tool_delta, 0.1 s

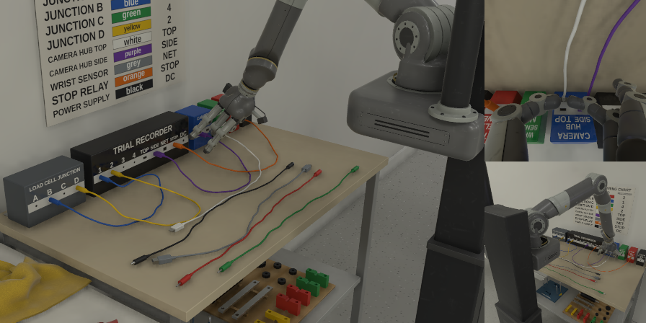R -46 710 1855, -42 87 26, -57 -3 -82, 9, tips 0 -20 158, 30 94 177, 0 13 160, -30 108 171. Base. Camera 761, 1 40 92, 100 -3 0

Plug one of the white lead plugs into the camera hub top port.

R498500501500500500491t500506497i500500500m500492496r500500500
